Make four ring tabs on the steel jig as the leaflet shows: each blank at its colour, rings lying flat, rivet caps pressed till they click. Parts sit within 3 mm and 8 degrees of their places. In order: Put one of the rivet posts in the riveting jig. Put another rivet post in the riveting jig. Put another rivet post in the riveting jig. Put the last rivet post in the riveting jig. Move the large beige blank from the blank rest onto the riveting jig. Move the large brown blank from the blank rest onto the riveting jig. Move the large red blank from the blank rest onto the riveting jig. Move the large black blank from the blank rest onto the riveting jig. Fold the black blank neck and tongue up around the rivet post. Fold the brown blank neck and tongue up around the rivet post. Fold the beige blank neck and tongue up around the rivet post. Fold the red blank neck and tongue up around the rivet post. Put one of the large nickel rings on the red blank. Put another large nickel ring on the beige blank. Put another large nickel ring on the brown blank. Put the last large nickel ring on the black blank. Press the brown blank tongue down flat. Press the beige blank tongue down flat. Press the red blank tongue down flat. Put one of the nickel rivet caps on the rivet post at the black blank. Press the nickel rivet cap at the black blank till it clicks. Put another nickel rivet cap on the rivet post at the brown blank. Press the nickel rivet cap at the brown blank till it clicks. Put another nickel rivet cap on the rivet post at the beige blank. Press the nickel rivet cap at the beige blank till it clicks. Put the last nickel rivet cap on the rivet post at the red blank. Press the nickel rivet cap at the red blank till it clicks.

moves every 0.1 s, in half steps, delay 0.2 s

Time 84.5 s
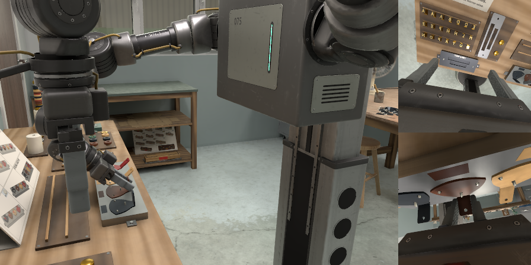C517 R448606463569568526465500594032e424515483 L458547341500600500461500592110e511462315

R500496500501500503500
R500480500495500516500
R500462500489500528500
R500450500485500538500
R502450501485500538500e488438578
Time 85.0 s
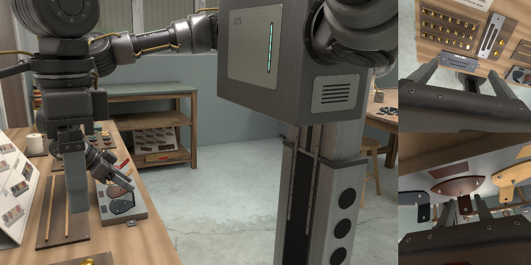C517 R448605463566570526465499594042e423513486 L458547341500600500461500592110e511462315

R496462509487500532500
R491476521488500526500
R486490536490500527500
R483498549489500528500
R484506551488500530500
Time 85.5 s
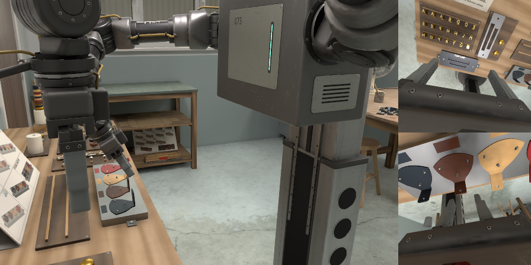C517 R447595465542589516465500593042e420500506 L458547341500600500461500592110e511462315

R485512550488500530500
R486518548489500531500
R485524545489500531500
R488524540489500528500
R490524534489500524500
